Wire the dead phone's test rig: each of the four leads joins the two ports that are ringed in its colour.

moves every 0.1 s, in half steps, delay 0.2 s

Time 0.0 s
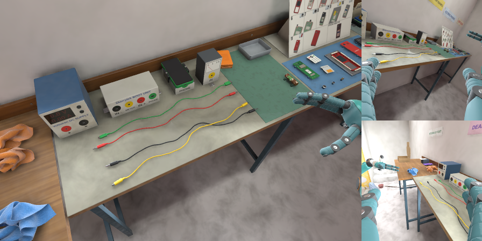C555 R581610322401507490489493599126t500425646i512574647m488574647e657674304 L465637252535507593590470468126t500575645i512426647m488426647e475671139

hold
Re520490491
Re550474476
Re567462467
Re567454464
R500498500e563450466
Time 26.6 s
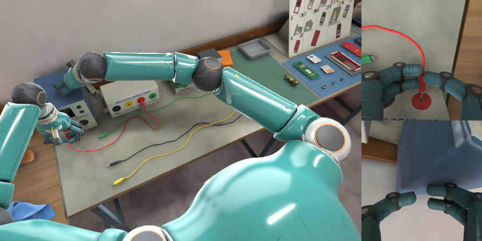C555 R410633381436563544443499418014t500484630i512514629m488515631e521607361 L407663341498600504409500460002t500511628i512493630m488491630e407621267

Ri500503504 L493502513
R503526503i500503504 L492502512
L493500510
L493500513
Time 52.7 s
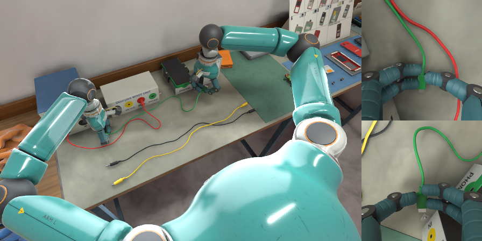C555 R523659393500600499413500549007t500486629i512507630m488513631e597611394 L433673352500600500526500403005t500513629i512493630m488489630e411624282

R410506461501452501500
R410508464500454500500
R413512470499454501500
R420514474500452503500
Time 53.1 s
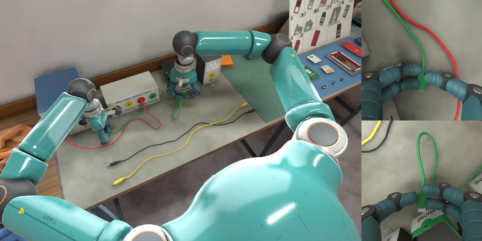C555 R503660385500600500401500515007t500486629i512507630m488513631e576612395 L433673352500600500526500403005t500513629i512493630m488489630e411624282

R432514485501452501500
R445512494501454501500
R463508507501460501500
R478504512500468500500
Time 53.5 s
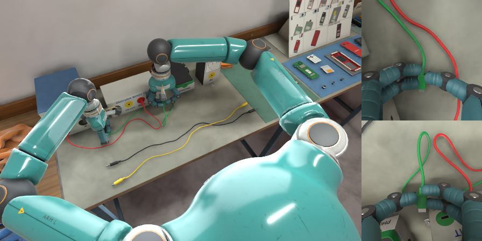C555 R484663379501600499403500475007t500486629i512507630m488513631e556615390 L433673352500600500526500403005t500513629i512493630m488489630e411624282

R490502510500482500500
hold
hold
hold
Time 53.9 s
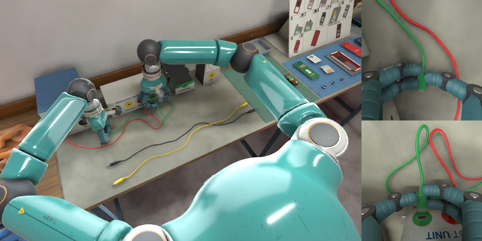C555 R480663381501600499410500457007t500486629i512507630m488513631e553615388 L433673352500600500525500403005t500513629i512493630m488489630e411624282

hold
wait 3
R499500501
R497498503501498501500
R499498504
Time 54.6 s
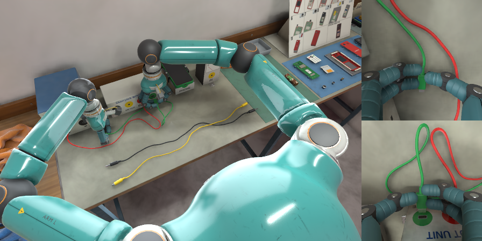C555 R480663381501600499410500457007t500486629i512507630m488513631e553615388 L433673352500600500526500403005t500513629i512493630m488489630e411624282

R499498504501500501500
R499500504
R497500506
R497500506
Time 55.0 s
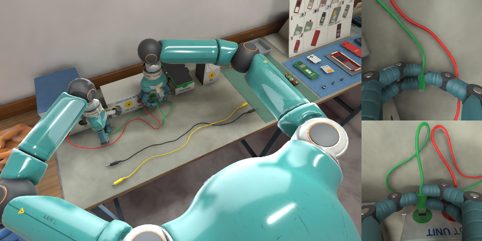C555 R480663382500600500410500457007t500486629i512507630m488513631e554615389 L433673352500600500526500403005t500513629i512493630m488489630e411624282

R497500506
R496500507
R497500506
R497500503
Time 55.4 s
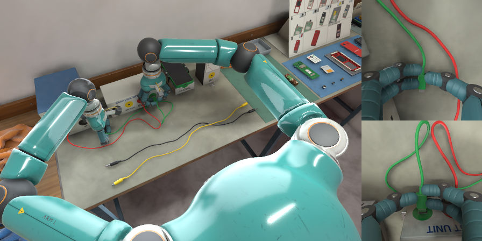C555 R479663383500600500410500457007t500486629i512507630m488513631e553615388 L433673352500600500526500403005t500513629i512493630m488489630e411624282

R497500503501500501500
hold
hold
hold
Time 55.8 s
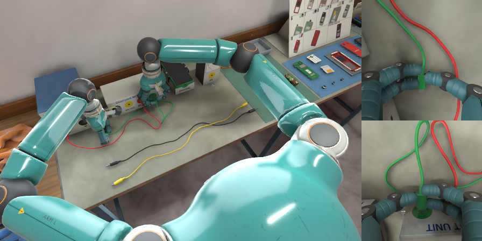C555 R479663383499600501410500457007t500486629i512507631m488513631e553615388 L433673352500600500526500403005t500513629i512493630m488489630e411624282

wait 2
R497502506
R496502510
R495502514
R492500517
R492500520
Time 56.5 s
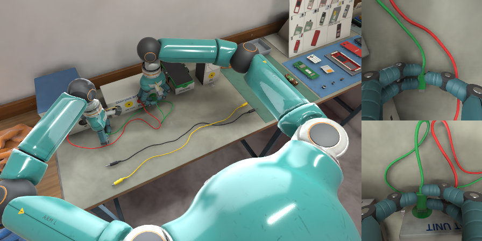C555 R479663384499600501410500456007t500486629i512507631m488513631e553615388 L433672352500600500526500403005t500512629i512493630m488489630e411624282

R491502521e494492497
R489502523t500519486i500484489m500482489
R492502520
R492502520
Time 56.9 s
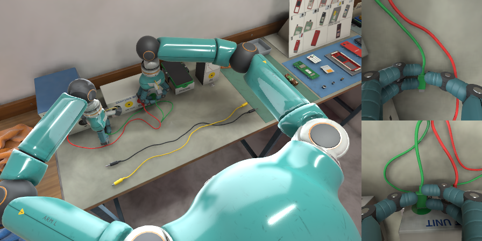C555 R478663385500600501410500456007t500486629i512507631m488513631e552614388 L433672352500600500525500403005t500512629i512493630m488489630e411624282

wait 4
R491502521
R489502523
hold
hold
hold
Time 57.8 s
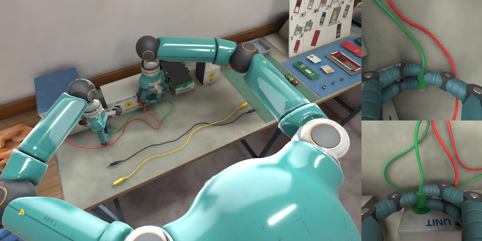C555 R478663385500600500410500456007t500486629i512507631m488513631e552614388 L433672352500600500526500403005t500512629i512493630m488489630e411624282

hold
R496500510
R501500499
R501500496
R501500496499500499500
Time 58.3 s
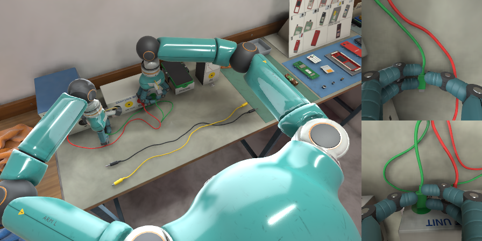C555 R478663385499600501410500456007t500486629i512507631m488513631e552614388 L433672352500600500526500403005t500512629i512493630m488489630e411624282

R500500497
hold
hold
hold
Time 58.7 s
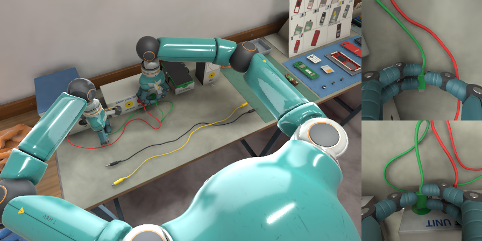C555 R478663385499600501410500457007t500486629i512507631m488513631e552614388 L433672352500600500526500403005t500512629i512493630m488489630e411624282

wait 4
Rt500520486i500483488
Rt500517489i500487491m500485491
Rt500507495i500498496m500494496
Rt500498499i500508499m500503499
Rt500495500i500511499m500505499
Rt500494501i500511501m500506500
Ri500506501
